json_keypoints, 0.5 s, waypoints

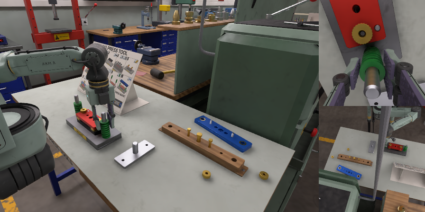R 511 131 84, 1 1 -100, 96 -27 1, 34. Base. Camera 198 -429 485, 65 60 -47, 68 -73 2
{"arm": {"points": [510.5, 130.2, 203.6, 485.5, 138.1, 83.5, 537.3, 123.7, 83.8]}, "base": [0.0, 0.0, 0.000]}

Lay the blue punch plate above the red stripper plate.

{"arm": {"points": [510.5, 130.2, 224.7, 465.4, 143.6, 104.5, 557.4, 118.0, 105.0]}}
